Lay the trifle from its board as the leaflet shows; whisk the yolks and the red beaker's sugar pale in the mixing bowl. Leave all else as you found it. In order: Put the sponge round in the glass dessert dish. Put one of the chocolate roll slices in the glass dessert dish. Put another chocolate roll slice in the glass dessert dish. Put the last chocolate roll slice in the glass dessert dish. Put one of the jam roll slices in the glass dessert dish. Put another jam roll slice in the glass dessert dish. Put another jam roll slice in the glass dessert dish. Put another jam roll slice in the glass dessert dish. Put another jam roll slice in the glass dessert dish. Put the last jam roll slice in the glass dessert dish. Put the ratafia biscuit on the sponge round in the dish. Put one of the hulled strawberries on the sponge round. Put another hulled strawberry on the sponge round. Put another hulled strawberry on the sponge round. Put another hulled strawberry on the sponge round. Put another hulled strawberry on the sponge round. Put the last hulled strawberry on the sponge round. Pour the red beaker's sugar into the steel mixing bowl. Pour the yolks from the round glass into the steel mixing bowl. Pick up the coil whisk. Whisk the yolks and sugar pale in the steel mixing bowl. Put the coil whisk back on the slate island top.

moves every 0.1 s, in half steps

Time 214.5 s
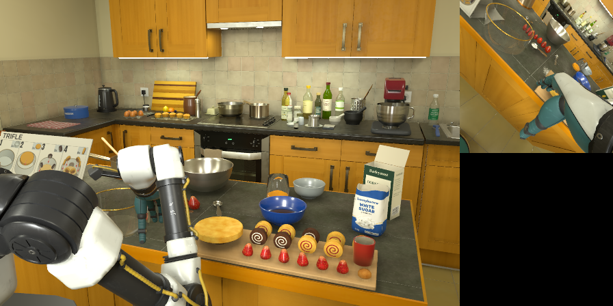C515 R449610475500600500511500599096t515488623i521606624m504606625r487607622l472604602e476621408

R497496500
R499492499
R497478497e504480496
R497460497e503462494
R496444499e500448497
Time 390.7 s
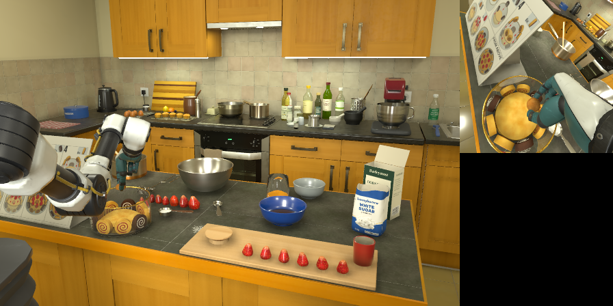C515 R408608552484598493460500592016t515525624i515567625m506545563r490542556l478542551e415581459

hold
hold
hold
hold
hold
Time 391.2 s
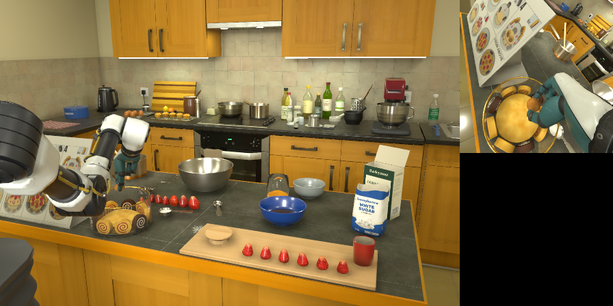C515 R408608553484598493460500592016t515525624i515567625m506545563r490542556l478542551e414582459

hold
hold
hold
hold
hold
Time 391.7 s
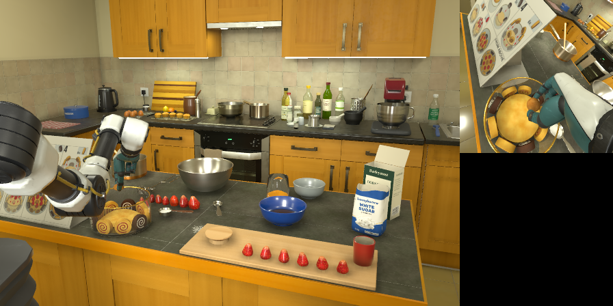C515 R408608552484598493460500592016t515525624i515567625m506545563r490542556l478542551e414582459

R499534496
R500570494
R501588493
R503574497
R500558497
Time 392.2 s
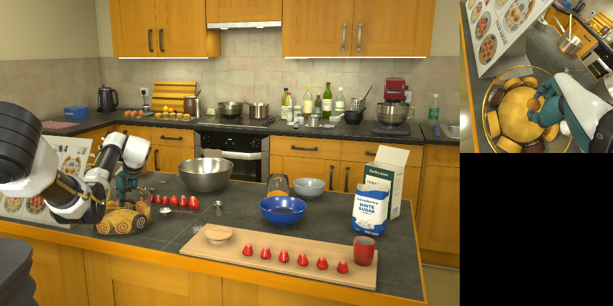C515 R408622552484598493460500592016t515525624i515567625m506545563r490542556l478542551e415585456

R499540499
R497526497
R499516496
R499508496
R499500499
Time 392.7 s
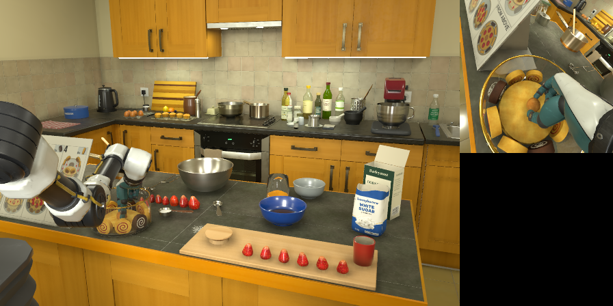C515 R409631551484598493460500592016t515525624i515567625m506545563r490542556l478542551e415586455

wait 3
Rt501504499i501496499
Rt500501500i500499500
Rt500498500i500502500
Rt500496500i500504500
Rt500494500i500507500m500499503r500499502l500499501
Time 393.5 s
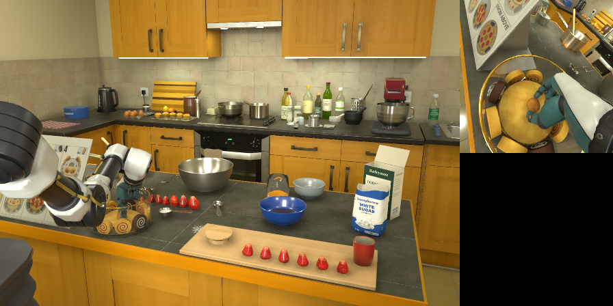C515 R409631552484598493460500592020t515522624i515569625m506545563r490542556l478542551e415586455

Rm500499507r500497503l501497503
Rt500498500m500498507r500499506l500498505
Rm500499507r500499504
Rm500500505r500500503l500500502
Rr500500502l501500502
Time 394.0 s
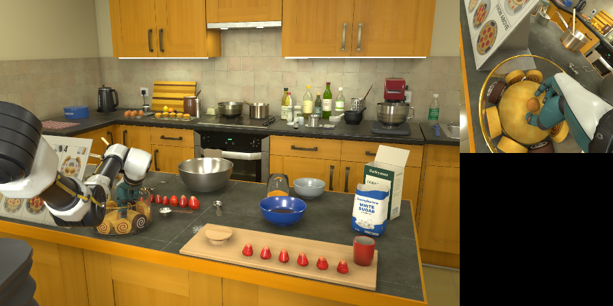C515 R409631552484598493460500592026t515518624i515575625m506543573r490540562l478539556e415586455

R497484497r500500502
R497460497m500500501r500500502
R506428494499502499500r500500502l500500502
R520398489497506497500r500500502
R547398476496514496500l500500502
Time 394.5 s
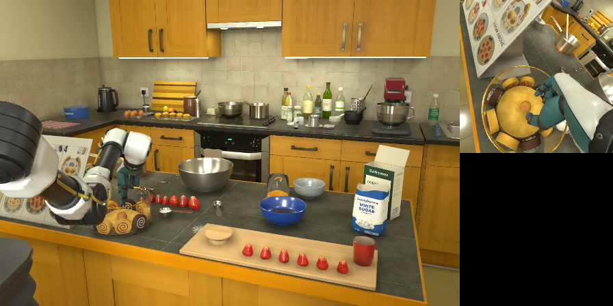C515 R410619551485599493462501592026t515518624i515575625m506543574r490540565l479539559e415585456

R580426458490524493500r500500501
R604454446486532491500
R616470442486534491500
R619478442486534491500
R616482442487534490500
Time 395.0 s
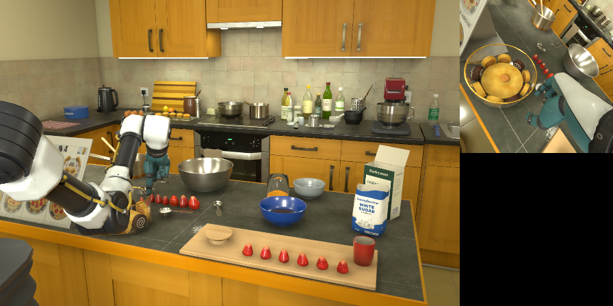C515 R436607539488598487487512598026t515518624i515575625m506543574r490540566l479539560e429589451

R616482442486536489500
R615484443487534487500
R615486443490534487500
R616490442492534486500
R618490440492532486500
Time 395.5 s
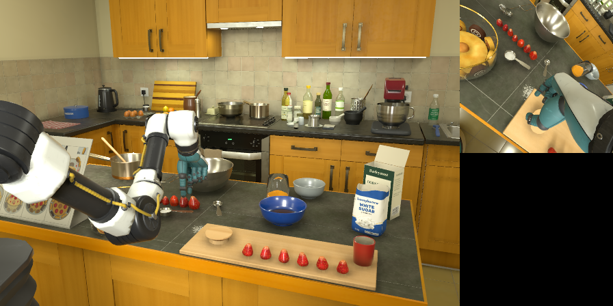C515 R470604523494598480522521595026t515518624i515575625m506543574r490540566l479539560e447590444

R618490440492532486500
R616492442493532484500
R614496442494532483500
R615496440494532483500
R614496442497532483500
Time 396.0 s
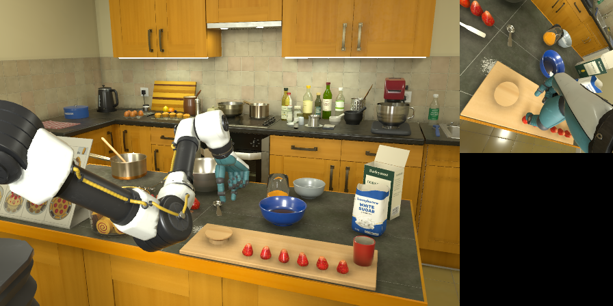C515 R501603508501597475551521584026t515518624i515575625m506543574r490540566l479539560e464587433

R616498442497530480500
R616502442497530480500
R616504442497528480500
R615506440499528479500
R615508440500528477500
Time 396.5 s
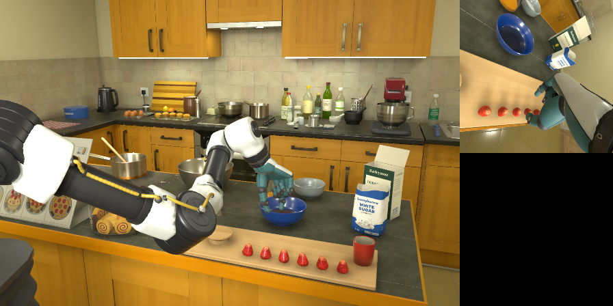C515 R531605494510596473573511567026t515518624i515575625m506543574r490540566l479539560e476581422

R614510442502526479500
R599512447502522479500
R575514460502516484500
R545512475500510489500
R517504489
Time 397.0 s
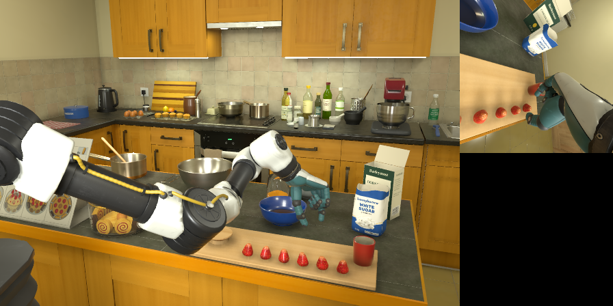C515 R552609484518594471583501556026t515518624i515575625m506543574r490540566l479539560e481578417

R500498497
R496496499501500499500
hold
hold
R503528489t500499501i500501500
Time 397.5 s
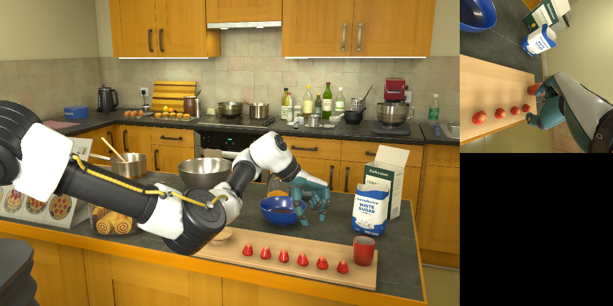C515 R552609484519594472583500555026t515518624i515575625m506543574r490540566l479539560e481578416

R510562479
R514588472t500499500
R514590472
R512576475
R509554480
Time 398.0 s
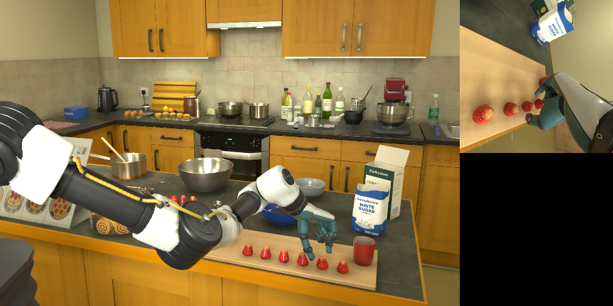C515 R556630478519594472583500555027t515517624i515576625m506543574r490540566l479539560e479583412

R504536487
R501524490
hold
hold
R499496499
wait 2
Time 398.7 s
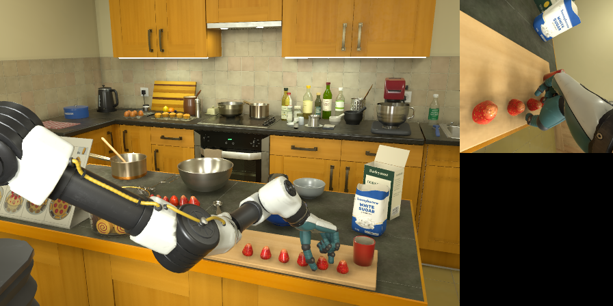C515 R557635477519594472583500555027t515517624i515576625m506543574r490540566l479539560e478584412

Rt500505500i500495500
hold
Ri500495500
Rt500504500i500495500
Ri500495500
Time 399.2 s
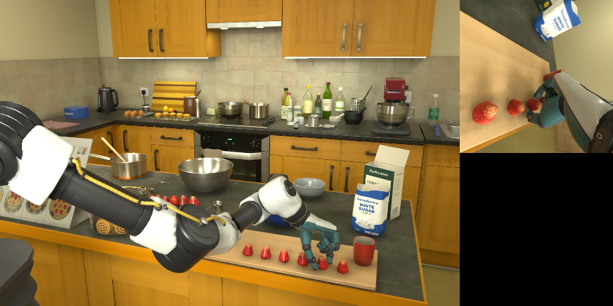C515 R557635477519594472583500555018t515523624i515569625m506543574r490540566l479539560e478584412

Rt500503500i500495500
Rt500504500i500495500
Ri500495500
Rt499500500i500498500
Rt500504499i501494498m500500499r500500499l500500499
Rt500508498i501491497m500500497r500500497l501500497
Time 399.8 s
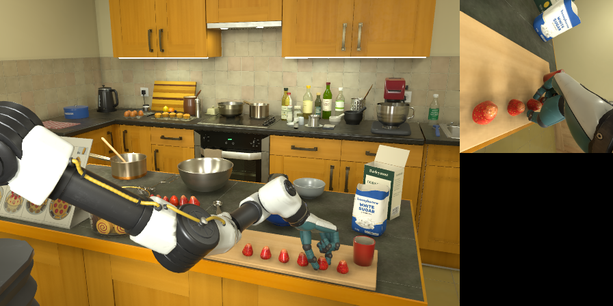C515 R557635477519594472583500555014t515524624i515565626m507543574r490540566l479539559e478584412

Rt501509498i501492498
R494484503t501510498m500500497r500500497l501501497
R490466507m500500497r500500497l501500497
R474442520499496501500i501492498m500500497r500500497
R452426534497490506500m500500497r500500497l500500498
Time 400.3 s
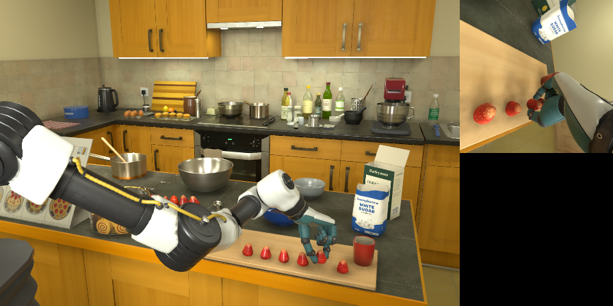C515 R555629479519594472583500556012t515526624i515564625m507544569r491540561l480539555e479583412

R426426547494482508500
R405440557493472513500m500500497r500501497l500500498
R389456561491466514500
R383466564493462515500m500500497l500501498
R382470563493460515500
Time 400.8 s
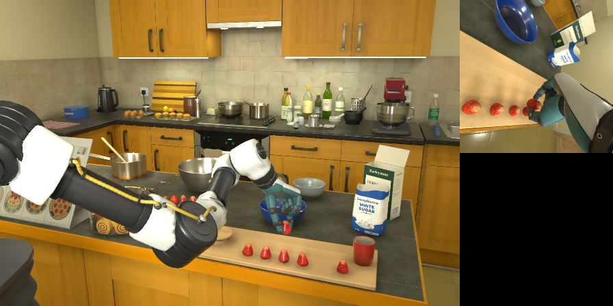C515 R535617491517594470569510572012t515526624i515564625m507544566r491540557l479539552e476584416

R382472563494460514500m500501498r499501499
R382474563496460513500
R382476563497458511500m500501499r499501499l500501499
R382476563499458510500
R384478561500458508500
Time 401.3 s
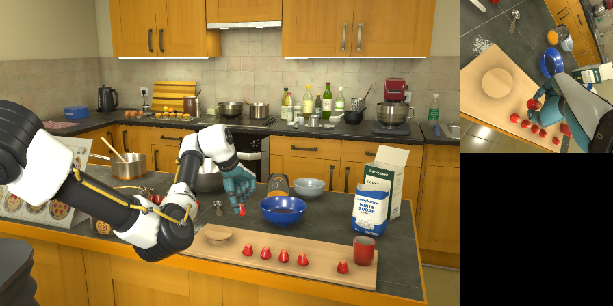C515 R502610509518595473534519592013t515527624i515564625m507545563r490542556l478541551e464590429

R384480561501456507500r500502500
R382482560503456506500
R382484560504456504500
R381484558506454506500
R381486558507454504500
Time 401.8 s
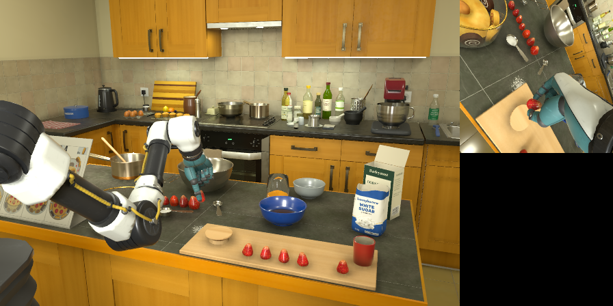C515 R473607525522596483496518598013t515527624i515564625m507545563r490543556l478541551e445592442

R382488560508456503500
R384490558511456500500
R381490558513454499500
R382494557513454499500
R382496557514454497500
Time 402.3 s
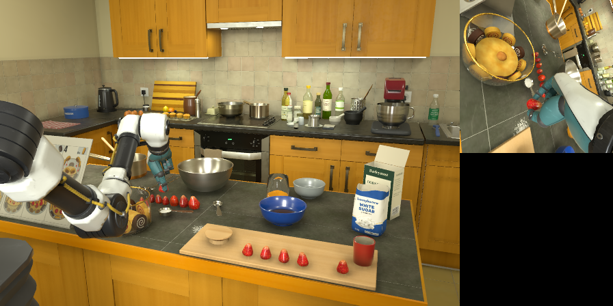C515 R443605541525597501457510590013t515527624i515564625m507545563r490543556l478541551e426590451

R384498558517456497500
R386502556517456497500
R399504549516462496500
R419508538514470497500
R447506524510480499500
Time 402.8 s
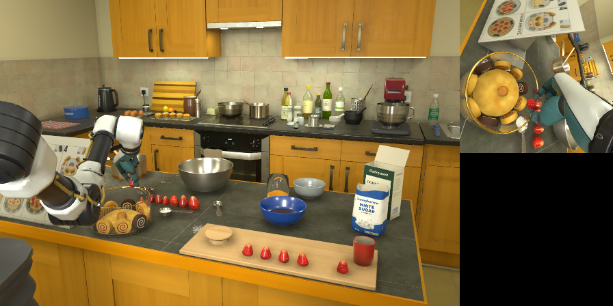C515 R417606555524595522429501571013t515527624i515564625m507545563r490543556l478541551e412585456

hold
R494498500
hold
hold
R501534501
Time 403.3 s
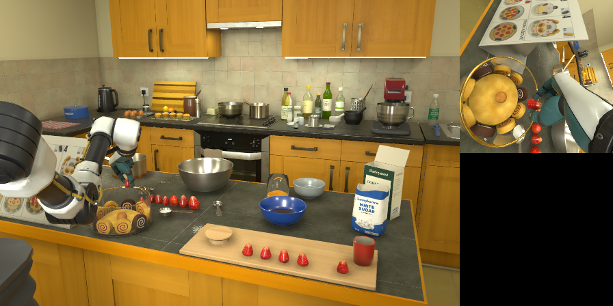C515 R415607556523594525426500567013t515527624i515564625m507545563r490543556l478541551e410585456

R506570506
R507586504
R507574504
R501558501
R499542499
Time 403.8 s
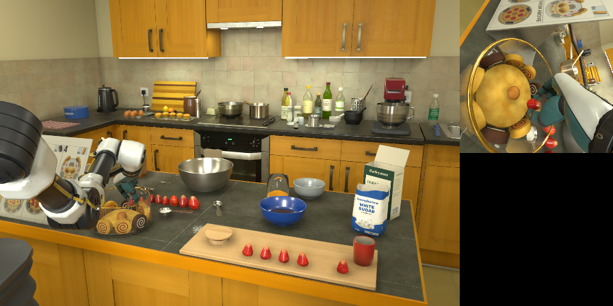C515 R416625558523594525426500568013t515527624i515564625m507545563r490543556l478541551e412588454

R497526497
R497516497
R499506499
hold
R499496499
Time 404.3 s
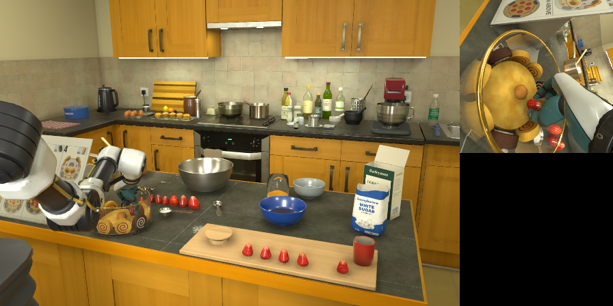C515 R416630558523594525426500568013t515527624i515564625m507545563r490543556l478541551e412588454

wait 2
Rt501504499i501496499
Rt500501500i500499500
Rt500498500i500502500
Rt500496500i500504500
Rt500496500
Rt500498500i500505500m500500502r500499501l500499501
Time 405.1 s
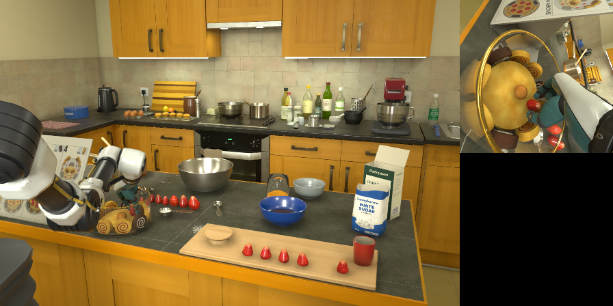C515 R416630558523594525426500568019t515522624i515568626m507545563r490543556l478541551e412588454

Ri500503500m500499505r500500503
Rt500501500m500500506r500499504l500499504
Rm499500506r500499503
Rm499500506r500497504l501499506
R497482497m500500502r500498504
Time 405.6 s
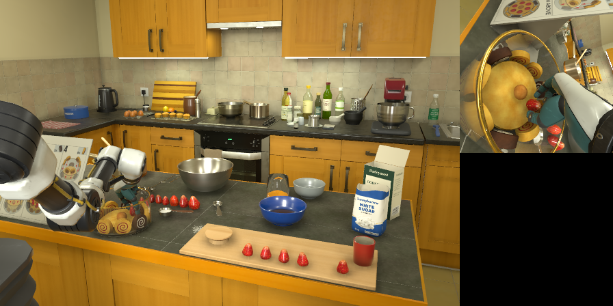C515 R416630558523594525426500568019t515523624i515571626m506544572r490541562l478540556e412588454

R497458497m500500502l501499504
R504428490500506500500m500500502r500500502
R517404478496514501500m500500502r500500502
R544412459490530504500r500500502
R580444444484550507500m500500501
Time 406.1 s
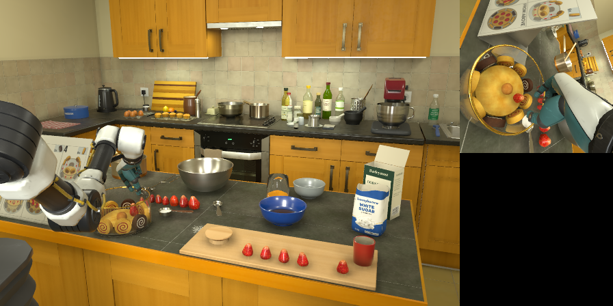C515 R422612552524595518437501578019t515523624i515571626m506544574r490540566l479539559e413588453

R605476433482562510500
R615488432483566508500
R617492430487566507500
R617494430489566506500
R614492430491564503500
